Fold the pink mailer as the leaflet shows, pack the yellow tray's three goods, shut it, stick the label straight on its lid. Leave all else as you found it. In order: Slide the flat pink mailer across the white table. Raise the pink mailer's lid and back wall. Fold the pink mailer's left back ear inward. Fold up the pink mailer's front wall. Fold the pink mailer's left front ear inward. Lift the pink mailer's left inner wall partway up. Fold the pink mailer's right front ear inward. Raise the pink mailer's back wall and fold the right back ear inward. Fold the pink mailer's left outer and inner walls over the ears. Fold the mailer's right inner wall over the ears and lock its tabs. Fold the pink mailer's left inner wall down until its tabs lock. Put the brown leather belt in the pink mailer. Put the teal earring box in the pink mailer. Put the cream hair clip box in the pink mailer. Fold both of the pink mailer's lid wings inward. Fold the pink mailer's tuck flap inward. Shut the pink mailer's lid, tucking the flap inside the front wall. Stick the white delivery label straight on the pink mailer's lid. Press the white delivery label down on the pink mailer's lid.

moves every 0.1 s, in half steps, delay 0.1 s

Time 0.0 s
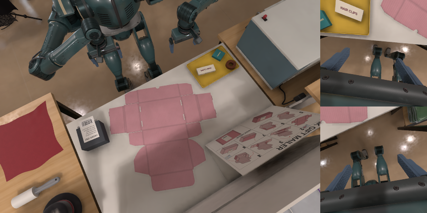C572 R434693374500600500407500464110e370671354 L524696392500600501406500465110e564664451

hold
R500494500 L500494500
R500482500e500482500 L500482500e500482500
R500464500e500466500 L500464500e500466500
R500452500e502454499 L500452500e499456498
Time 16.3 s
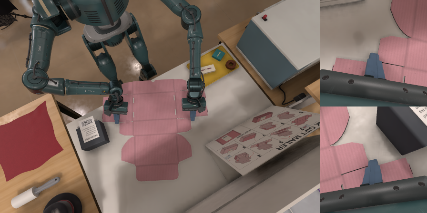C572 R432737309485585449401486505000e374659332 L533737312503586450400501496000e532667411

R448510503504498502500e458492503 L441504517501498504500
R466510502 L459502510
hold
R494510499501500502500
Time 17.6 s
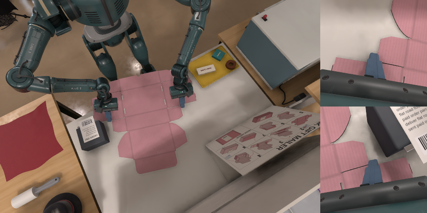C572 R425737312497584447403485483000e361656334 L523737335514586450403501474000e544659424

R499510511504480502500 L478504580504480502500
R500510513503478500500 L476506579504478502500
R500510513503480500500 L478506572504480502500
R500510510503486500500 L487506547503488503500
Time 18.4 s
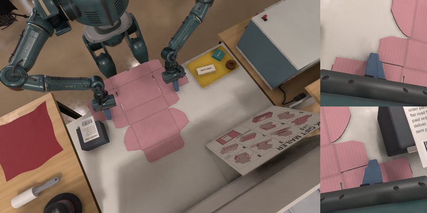C572 R425737314505585447407485467000e357656335 L518737353521586454409500458000e548660433

L500504500
R502506506504500502500 L501502502501498504500
R511484520510498502500 L508492501509488524500
R520462538516498500540e509472498 L514480499517474546500e504492512
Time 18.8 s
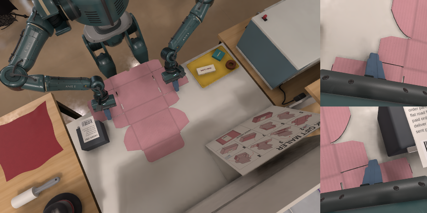C572 R425737315505585448407485467000e357655335 L518737353519587455410498457000e549660434

R522462559516498500540e513474497 L516470495518468557500e509488521
R519480580517498499540e517486496 L515470496516466561500e509492521
R515498591517496499540 L514472491516466561500
R515500594517496499540 L513474487519466562500
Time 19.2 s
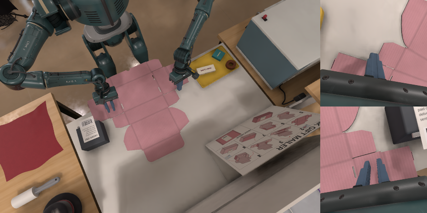C572 R430731328506591459407489464025e360652334 L521732353491594468429471435000e550658438

R514504597517498502540 L510482484519466562500
R514504597517498502540 L506488479518466560500
R513504598516498500532e543508493 L505492475518466560500
R513504598517498499500e542508494 L503494472518466560500
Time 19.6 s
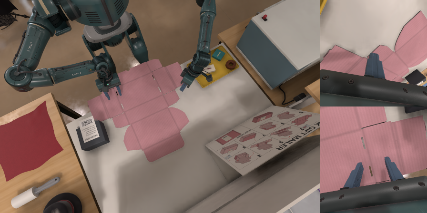C572 R433731348506595470408494461061e368654333 L523728349458587474464457417000e549665435

R514504597517496499500 L503496469519466562500
R513508592516498500500 L502498467518466560500
R512522578513498500500 L502498465518466560500
R508538558511498501500 L503498466518466560500
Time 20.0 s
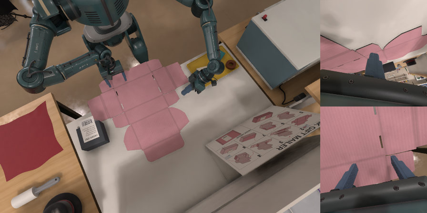C572 R436733370507598481409499459080e378659332 L524727341428562469509464407000e543674428

R506542529 L505500465518466560500e450556458
R502536506 L505500465518464560500e446556459
R500532497 L503502466520462559500e449554472
R502530496 L503500469517462553500e467544491
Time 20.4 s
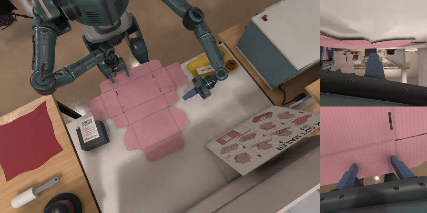C572 R436740373507598484409500458080e381664333 L525726334417536457540484410000e533685419

R502532496 L503502482511474532500e487528503
R502530496 L498500488e493512503
R502520499 L470506478e487512490
L440514464500502500500e474512480
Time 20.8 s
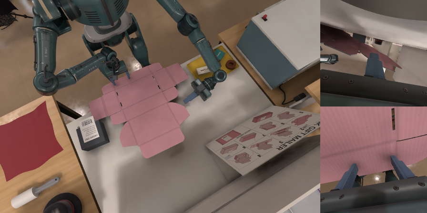C572 R437746373507598484409500458080e381667334 L524726331419523446555499417000e529690419

L425516455
R500496500 L431514456
R498484501 L457508473
R497468503
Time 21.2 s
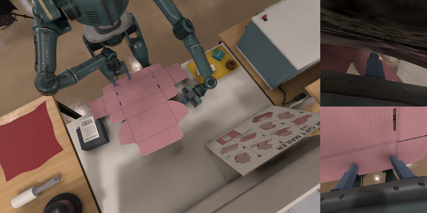C572 R437746373507598484409500458080e381667333 L510729322418522447554499416000e523691414

R498460504e499474496 L500502500
R500458500499500498500e500470497
R511452478482500491500e506470498 L500500500
R522448451466500484500e509466498
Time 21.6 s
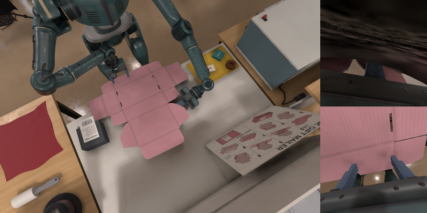C572 R437736372509597480409500458080e381661333 L509729321418523447554499416000e523692414

R535456425458500480500e510470500
R542470406455500480500e508478501
R547480400455500480500
R547486402458500480500
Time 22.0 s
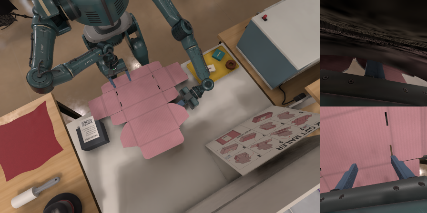C572 R444730356521586454409500458080e382656332 L509729321418523447554499416000e523692414

R536514424467500485500
R524540447477500491500e517532505
R511544476488500494500e511526501
R504532492e506516501
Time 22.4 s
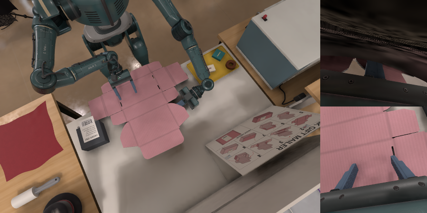C572 R451734342528572437409499458080e384661333 L510729321418523447554499416000e523691414

R500526500
R498528501
R498528501
hold
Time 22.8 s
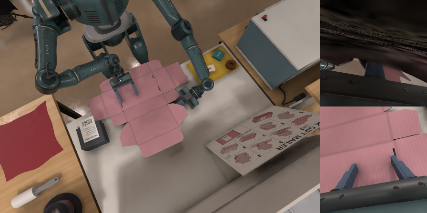C572 R451736341530570435409500458080e385663333 L509729322418523447554499416000e523691414

hold
hold
L486464501500510503500
L471432508498522504500
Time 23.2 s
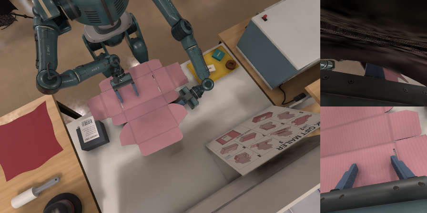C572 R452736341530570435409500458080e385663333 L509729322418523447554499416000e523691414

L465418523498532501500
L466424538502536499500
L465434552504536492500
L460446561504536486500e540478524
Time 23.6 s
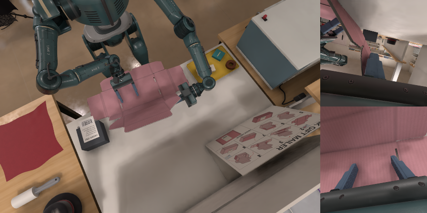C572 R452736341530570435409500458080e386663333 L502713328408523467534499406000e528686416

L454464571503538485500
L451478573503538485500
L447490574502532480500
L447504574503524475500
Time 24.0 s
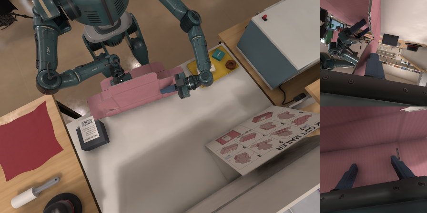C572 R452736341530570435409500458080e385663333 L492706344407537494506499400000e535684422

L450518574502514470500e538492549
L452526568500506469500
L469518541501502479500
L492506509501502494500
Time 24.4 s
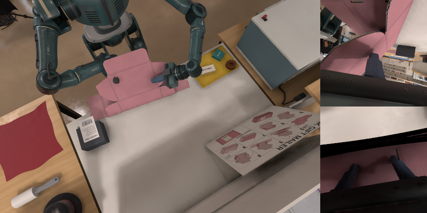C572 R452736341530570435409500458080e385663333 L483710357416554500500499400000e542682431

L525488461501498517500
L554480420501488536500
L569488398498476542500
R496520501508500504500 L569506395496466537500
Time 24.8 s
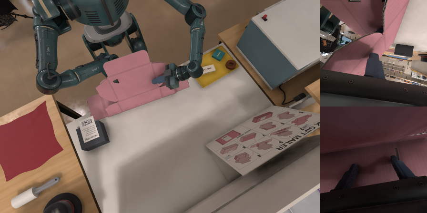C572 R451736341530570435409500458080e385663333 L492707344408538492508500400000e536684423

R496522501519500508500 L567532402496458529500
R496522501530500514500 L566552410496452521500
R496524501537500517500e482480497 L566570436506452511500
R496524501537500517500e485478497 L563574467517456502500
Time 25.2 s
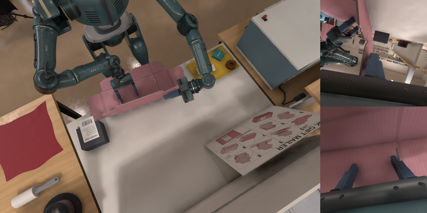C572 R452737341525581446409500458080e383659333 L505716327410523463538502408000e528688416

R496526501537500517500e487482497 L554566500536460494500
R496526501537498517500 L545556523552466491500e554504567
R496526501537498517500 L538550534561468492500e554488560
R496528501535498518500 L532546533558472492500
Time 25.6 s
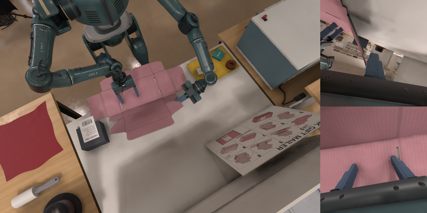C572 R452737341517592464409500458080e381654332 L514727330421539453558523422000e536689427

R496528501534498516500 L519530520536482494500
R496528501533498515500 L511514507
R496526501522498511500 L504504499503500500500
hold
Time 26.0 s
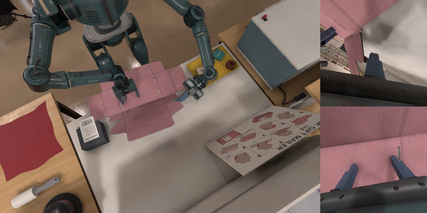C572 R452738341507599485409500458080e382654332 L517732334428552454567537436000e538687430

hold
hold
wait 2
L500504497
L499504496
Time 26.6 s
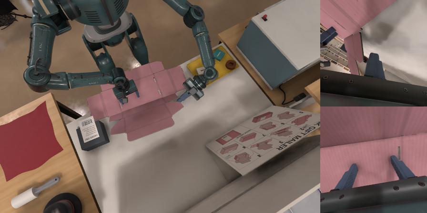C572 R452738341506599487409500457080e382654332 L517732334427551454567537435000e538687429

hold
L500502497
hold
hold
L489502506504516502515
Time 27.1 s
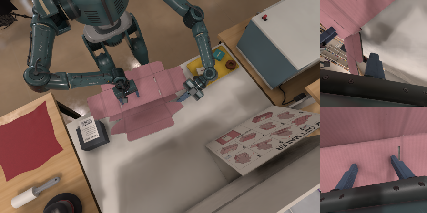C572 R452738341506599486409500457080e382654332 L517732334427551454567537435000e538687429

L479502512505532503531
L473498514504536505500
L474494516503532503537
L474494516501530502500
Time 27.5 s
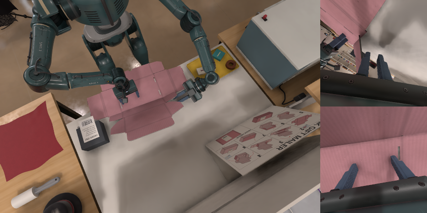C572 R452738341506599487409500457080e382654332 L513731337418550472550540423027e533685420

L470496514501526502535
L457500507498522504500
L447500502497518505521
L446500500490510510500
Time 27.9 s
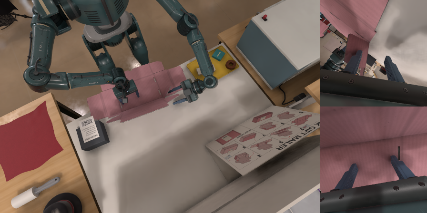C572 R452738341506599487409500457080e382654332 L506729339413548486536540416063e529684415

L444500501483504514493
L448498509470496517500
L449494513457492517479e528548575
L460492512453492515500e520542569
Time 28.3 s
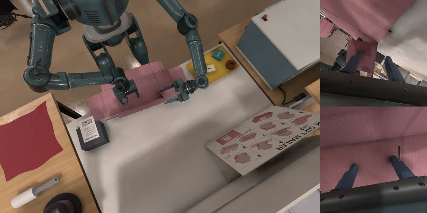C572 R452738341506599487409500457080e382654332 L495729341409534477532526409047e532693425

L471492506455494511478
L479494499464496506500
L483494495471498503481
L492496491486502501500
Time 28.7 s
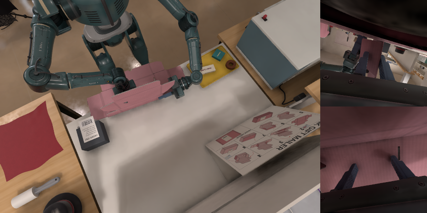C572 R452738341506599487410500457080e382654332 L490727342408521466535500406014e533699433

L497498490496506501491
L498500488501508502487
L500502490504506502500
L500502490
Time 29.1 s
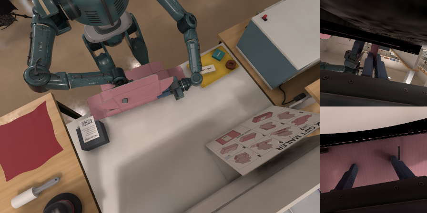C572 R452738341506599486410500457080e382654332 L490727341407520470531501405006e531698429

hold
hold
hold
L499502496499500498526
L502500499
